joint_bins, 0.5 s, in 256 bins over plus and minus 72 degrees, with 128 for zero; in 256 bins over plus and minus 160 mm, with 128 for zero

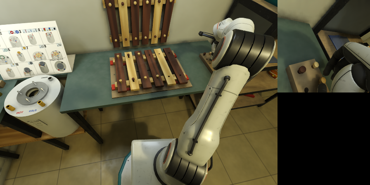R joints 28 34 79 -42 40 27, 704 -404 31, -6 -12 -99, 69 -72 5, 11, tips 24 44 154, 25 90 156, 9 62 105, -14 57 94, -31 55 85. Torso joints 367. Camera 15 152 604, 58 -2 -82, -3 -100 0

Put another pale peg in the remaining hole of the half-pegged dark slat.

128 128 128 128 127 129 20 128 128 128 128 128 128 128 128 128 128 128 128 128 128 128 128
